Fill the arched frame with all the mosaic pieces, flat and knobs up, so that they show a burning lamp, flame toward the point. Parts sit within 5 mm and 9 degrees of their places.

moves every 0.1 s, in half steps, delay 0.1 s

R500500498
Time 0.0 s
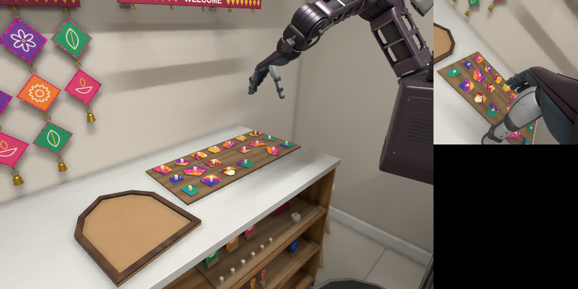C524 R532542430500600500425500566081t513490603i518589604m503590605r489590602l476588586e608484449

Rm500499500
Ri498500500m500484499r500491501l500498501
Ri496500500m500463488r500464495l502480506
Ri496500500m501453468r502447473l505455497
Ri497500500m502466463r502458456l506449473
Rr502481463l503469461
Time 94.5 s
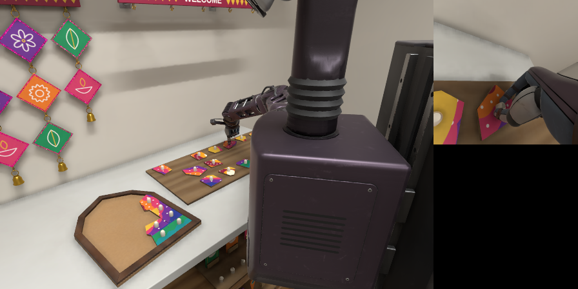C524 R510618523500600504507496600004t512526604i513548605m505537561r491534554l482533549e545552445

R500464498
R502464498
R501470496
R500482498
R500492498
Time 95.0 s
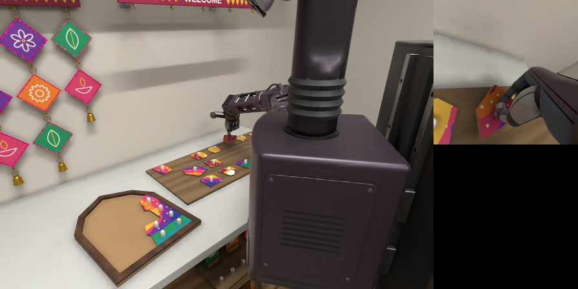C524 R510610523500600504507496600004t513526604i513548605m505536561r491534553l482533549e548552444

hold
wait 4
R497500496
hold
hold
hold
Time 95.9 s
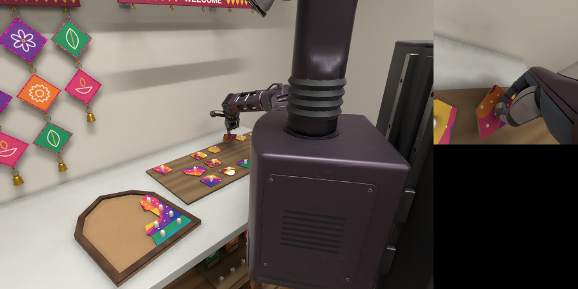C524 R510610523500600504507496600004t513526604i513548605m505536561r491534553l482533549e548551444

R487498482500492500500
R472498462500480498500
R455498442500468498500e531510489
R441498426500458500500
R428498411498450500500
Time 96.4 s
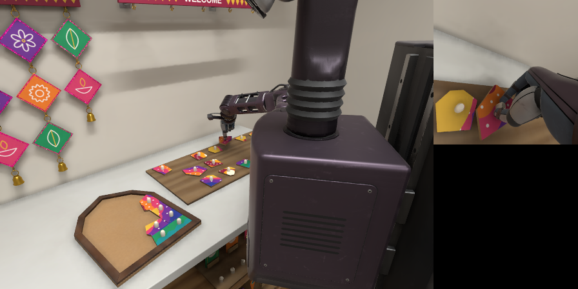C524 R503610515500600504490496599004t513526604i513548605m505536561r491534553l482533549e553552443

R421498404498446500500
R419500401498444498500
R418500399498442498500
R418500399496442499500
R417500399496442501500
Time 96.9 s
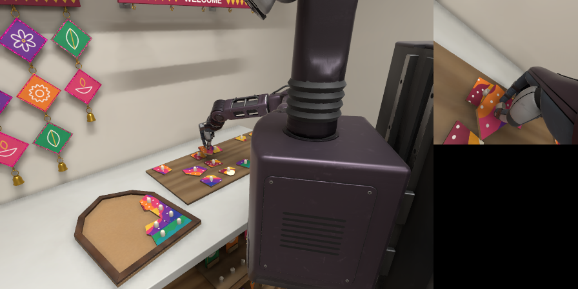C524 R483610490499600503444497583004t513526604i513548605m505536561r491534553l482533549e558553442

R417500399498442500500
R417500399498442498500
R418500399498442498500
R418500399498442498500
R418500399500444498500
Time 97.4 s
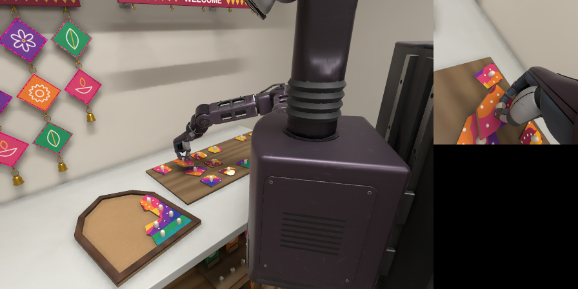C524 R462610464499600501410499544004t513526604i513548605m505536561r491534553l482533549e550552444

R418500399500444498500
R419498401498444500500
R419498401498442500500
R421500400500442498500
R421500402500444498500
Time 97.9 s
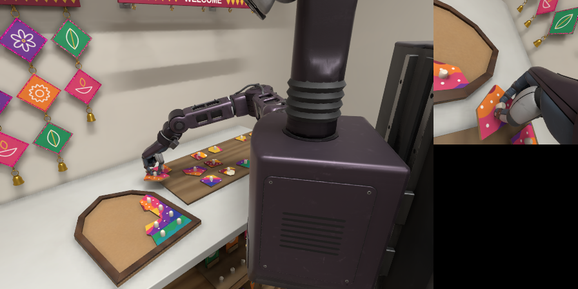C524 R441610438500600501400501493004t513526604i513548605m505536561r491534553l482533549e531551446

R431506413500452500500
R445514429500460500500
R462514449500472500500
R475512467500482500500e456470488
R489506483
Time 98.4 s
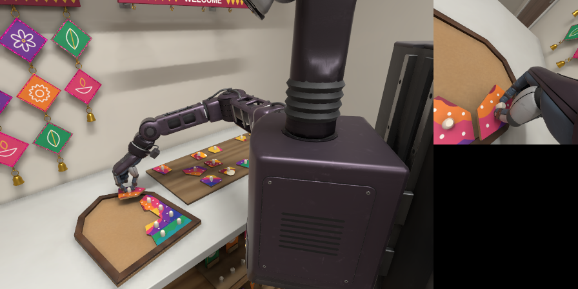C524 R426613419502600501409502458004t513526604i513548605m505536561r491534553l482533549e510554442

R497498494
hold
hold
hold
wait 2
R502498500
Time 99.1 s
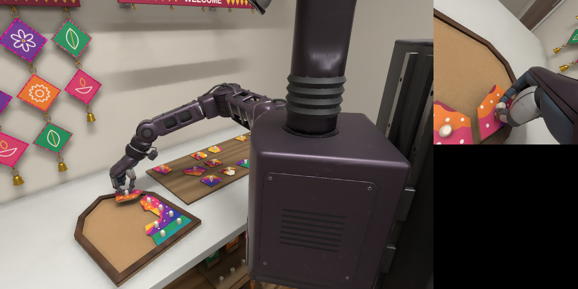C524 R425613418501600501410502456004t513526604i513548605m505536561r491534553l482533549e507549441

hold
hold
hold
R502504498502500502500
R499510496
R499514496
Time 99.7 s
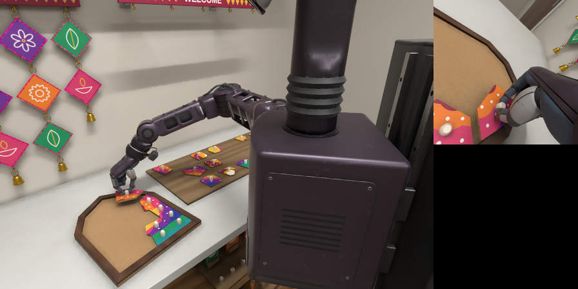C524 R425614418501600502410501457004t513526604i513548605m505536561r491534553l482533549e507549441

R500516498
R502516498
R502512500
R502508502
R505504503
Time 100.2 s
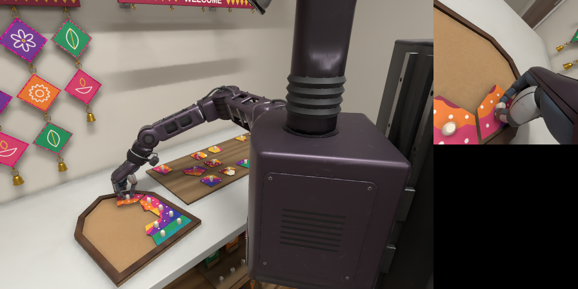C524 R425618418501600502410501456004t513526604i513548605m505536561r491534553l482533549e506551441

R507500505
R509498505
R507500503
Rt500502500i500499500m500500499l500500499
Rt500501500l500500499
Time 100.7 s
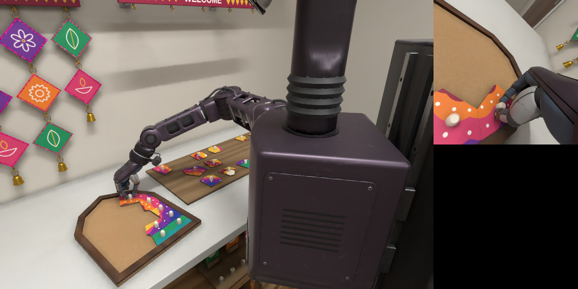C524 R427618420500600502410501456004t513526604i513548605m505537561r491534553l482533549e508552441

R500500498t500499500i500501500m500500501l500500501
Rt500497500i500503500m500500501l500500501
Rt500495500i499505500
hold
Rt500499500
Ri500503500
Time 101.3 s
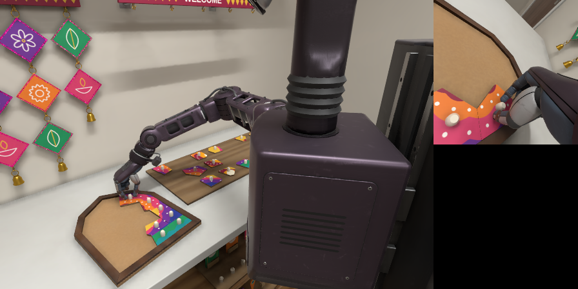C524 R426618420500600502410501457010t512522604i513552605m505537561r491534553l482533549e508552441

Ri500503500
Ri500503500
R502498498t500498500i499507500r500500501
R502488498i499507500
R502476498m500500501r500500502l500500501
R502464502497500505500i500501500
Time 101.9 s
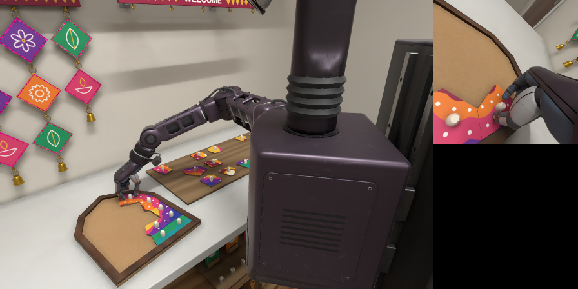C524 R427618420501600502410501457014t512521604i512559605m505537561r491534554l482533549e508551441

R505458507493498509500i500498500
R513462522
R519470534496500503500
R514482526
R505492507500500500500
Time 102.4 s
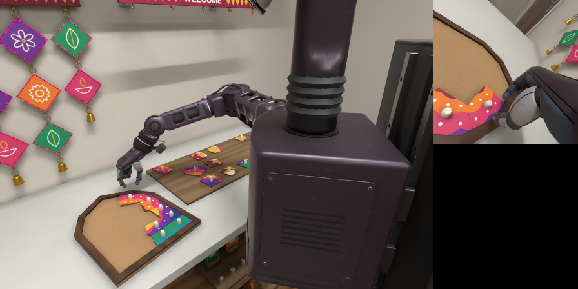C524 R429609424496600498410496456015t512520604i512559605m505537562r491534555l482533550e514550443

hold
hold
R518500510500510500500
R536500523500522500500
R556498536500536500500
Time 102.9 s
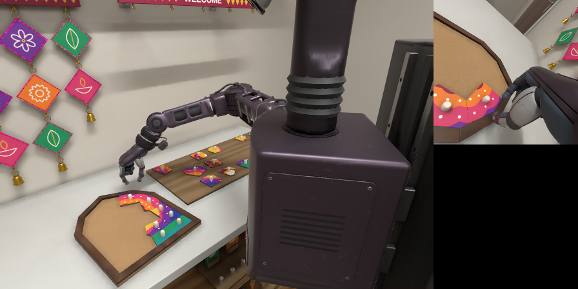C524 R430608426496600498409496458015t512520604i512559605m505537562r491534555l482533550e517550444

R572498548500546500500
R587498558500554500500
R594498563500560500500
R596498565500564500500
R597498567500564500500e600516481
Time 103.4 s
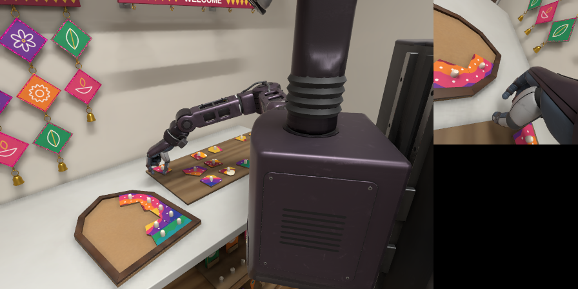C524 R450608440495600500400495500015t512520604i512559605m505537562r491534555l482533550e539550445

R597498567500564500500e592520477
R594500565500562500500e581522472
R583498557500554498500
R565500545500544498500
R547500532502532498500
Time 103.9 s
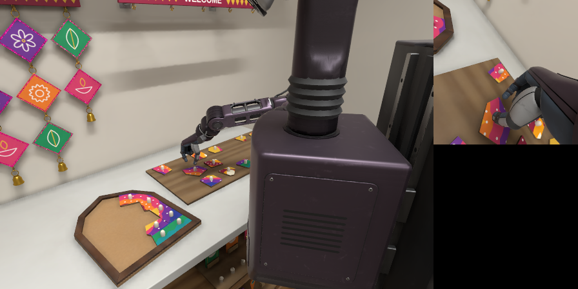C524 R474607458495600502415495552015t512520604i512559605m505537562r491534555l482533550e562554440

R529500520502520500500
R514500510500510500500
hold
hold
hold
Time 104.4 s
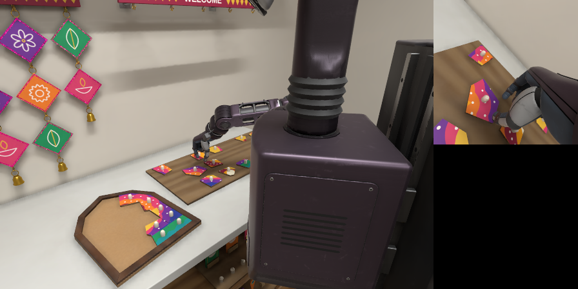C524 R482608463496600503425495566015t512520604i512559605m505537562r491534555l482533550e567555437

hold
hold
R498500498
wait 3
R486508498
R474518500t500501500
R468528501t500502500i500498500m500500499r500500499l501500499
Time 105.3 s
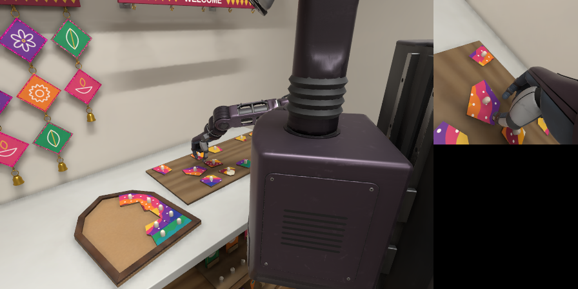C524 R480609463496600503425496566015t512520604i512559605m505537562r491534555l482533550e566555438

R472530500i500497500m500500501r500500501l501500500
R482530499t500502500i500498500m500500499r500500499
R492528497t501500500i501500500m500500501r500500501
R498522498t500502500i500498500m500500499r500500499
R500514498t500499500i500501500m500500501r500500501
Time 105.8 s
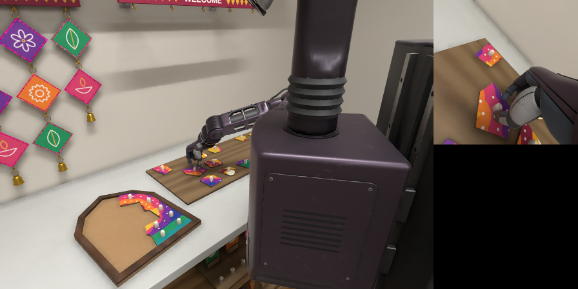C524 R475617463497600503425496566011t513523604i513557605m505536562r492534555l482533550e559554441

R500508498t500502500i500498500m500500499r500500499
R500502498t499500500i500499500m500500501r500500501
Rt500501500
Rt500504500i500496500
Ri500496500
Rt500504500i500495500
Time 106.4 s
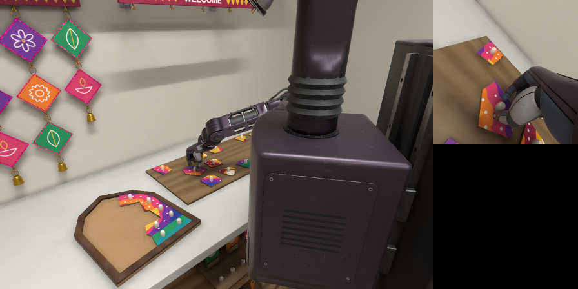C524 R475618463496600503425496566008t513524604i513555605m506536562r492534556l482533550e558553441

Rt500504500i500495500
Rt500504500i501495500
Rt500501499i500498499
R500498498t500502499i500498499m500500499r500500499l500500499
R500492498m500500498r500500498
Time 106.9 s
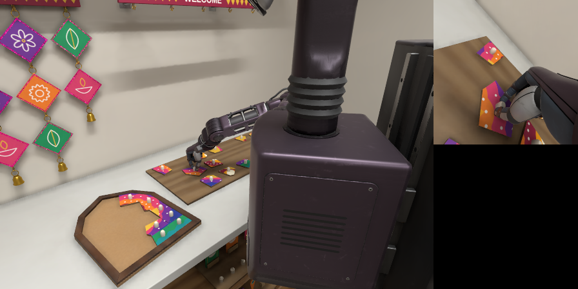C524 R475618463496600503425495566003t513528605i513550606m506536563r492534556l482533550e558553441

R500484498
R500474498l500500499
R500468498
R500466498
R498470498
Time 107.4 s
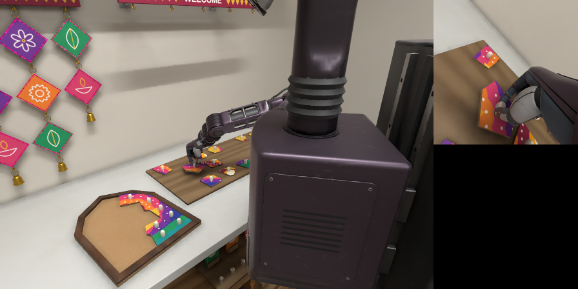C524 R475613463496600503425496566003t513528604i513550605m506536561r492534554l482533548e560553441

R500482498
hold
R500498498
hold
R495498497
R482498486500494500500
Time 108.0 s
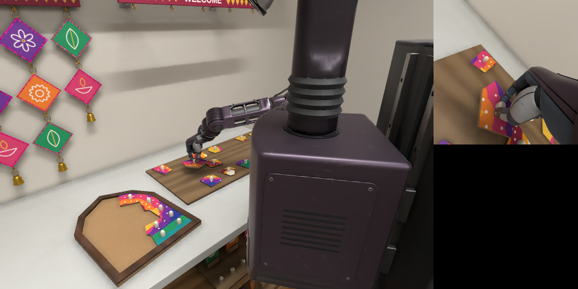C524 R475609463496600503425496566003t513528604i513550605m506536561r492534554l482533548e560553441

R463500471502486500500
R443500454502478500500
R427500440500470500500
R413500428500464500500
R404500421500462500500
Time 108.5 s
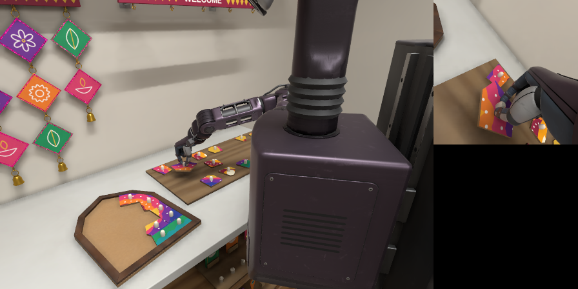C524 R464609455496600503416495554003t513528604i513550605m506536561r492534554l482533548e551552443

R399500418500460500500
R399500418500460500500
R399498418500460500500
R401498417500460500500
R401498417500460500500
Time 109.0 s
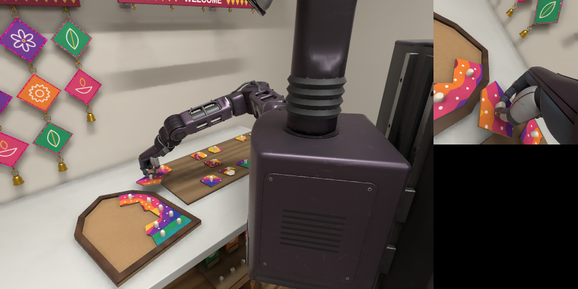C524 R438610434496600502402496521003t513528604i513550605m506536561r492534554l482533548e526549445

R403500419500460502500
R415506430500464502500
R431512443500472502500
R452512461500482500500
R470510474500488500500
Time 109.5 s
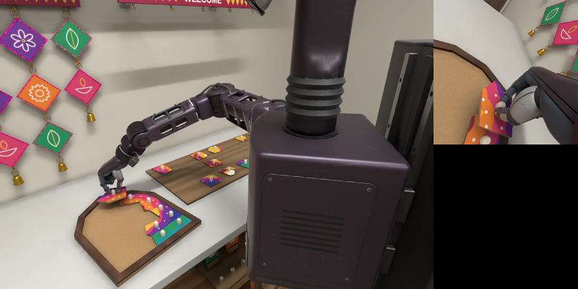C524 R415611415496600500401496489003t513528604i513550605m506536561r492534554l482533548e501549438

R488504488
R497500494500498502500
hold
hold
hold
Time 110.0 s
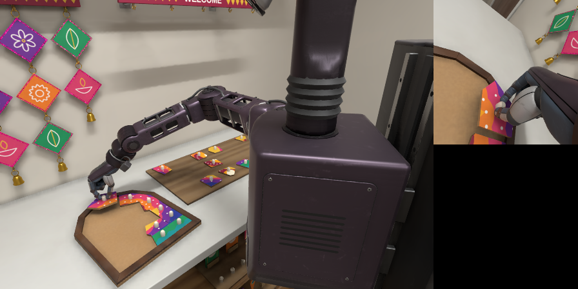C524 R411613411496600500402496483003t513528604i513550605m506536561r492534554l482533548e496550436

hold
R504498499
hold
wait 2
R502504498
R502508498
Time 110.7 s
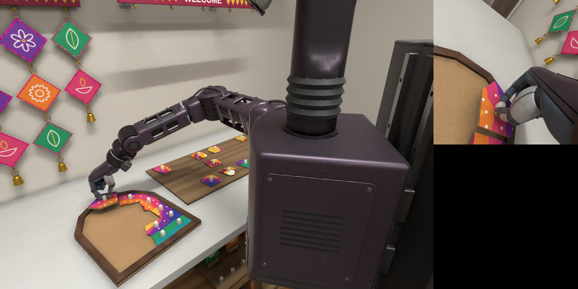C524 R411613412495600500402496483003t513528604i513550605m506536561r492534554l482533548e496550436

R502514498
R502516498
R502516498
R502514500e490484497
R500508502e492480497
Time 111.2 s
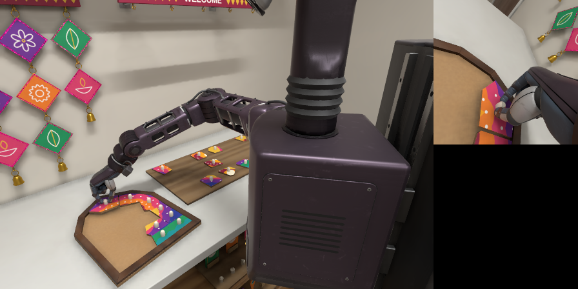C524 R411617412496600500402496483003t513528604i513550605m506536561r492534554l482533548e496552436

R501502504
R501500508
R499500510
hold
R500500500t501502500i500499500m500500499
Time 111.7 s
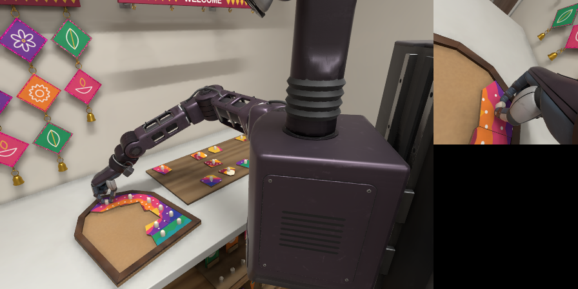C524 R411618414495600500402496483003t513528604i513550605m506536561r492534554l482533548e495549436

Rt500501500m500500499
R502500498t500499500i500501500m500500501
Rt500497500i500503500m500500501
Rt500495500i500505500
Ri500506500r500500501l500500501
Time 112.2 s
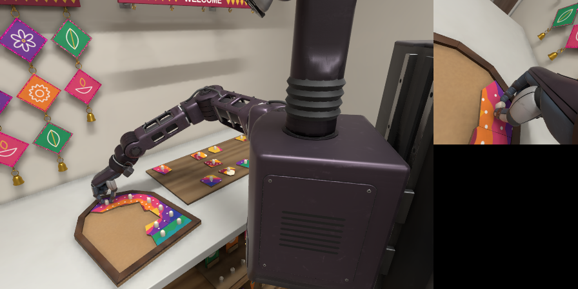C524 R411618414495600500402496483006t513526605i513552606m506537561r492534554l482533548e495550435

Rm500500501
Rr500500501
Rt500497500i500502500r500500501
R502488498
R502476498t500498500l500500501
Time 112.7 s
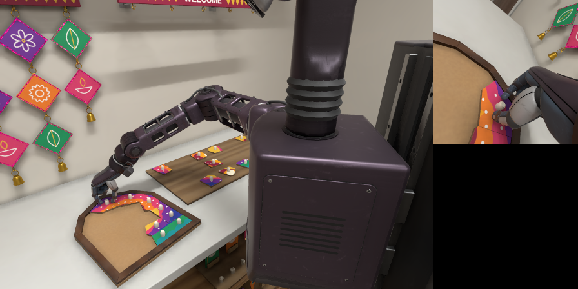C524 R411618414496600500402496483013t513521605i513558606m506537562r492534555l482533549e495550435

R502464500
R507458505
R519460517
R528468528
R521482521
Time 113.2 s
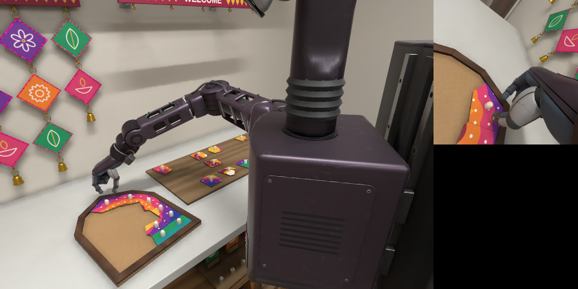C524 R413609416495600500402495483015t513520605i513558606m506537562r492534556l482533550e498546437

hold
hold
hold
R502498498
hold
R511498504500506500500
